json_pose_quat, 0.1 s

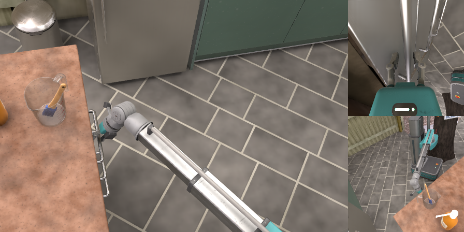R 319 -948 112, 50 -19 -85, -78 32 -53, 31. Camera 573 -318 1504, -35 -34 -87, -81 58 9
{"arm": {"position": [0.319, -0.948, 0.112], "rotation": [0.158, -0.538, 0.796, -0.228], "gripper": 0.031}}

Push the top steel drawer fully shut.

{"arm": {"position": [0.314, -0.946, 0.120], "rotation": [0.177, -0.532, 0.787, -0.258]}}
